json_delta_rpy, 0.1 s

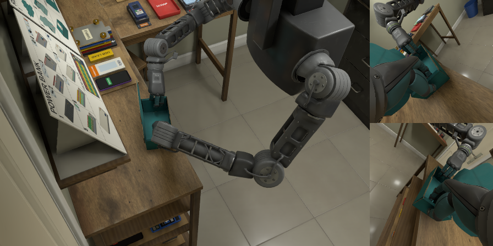R 406 -216 843, 15 -4 -99, 31 95 1, 12, tips 15 37 122, 23 64 125, 5 64 124, -10 43 56. L 468 -25 838, 14 -6 -99, 38 92 0, 4, tips 15 -39 123, 20 -58 124, 4 -57 125, -12 -55 121. Base. Camera 769 796 2110, -26 -54 -80, -90 43 0

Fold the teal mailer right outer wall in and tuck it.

{"right": {"position": {"x": 3.2, "y": -2.7, "z": 2.8}, "rotation": {"roll": 0.1, "pitch": 0.2, "yaw": 0.5}, "grip": 0.00}, "left": {"position": {"x": 1.9, "y": -2.8, "z": 2.3}, "rotation": {"roll": 0.1, "pitch": -0.1, "yaw": 0.4}, "grip": 0.00}}
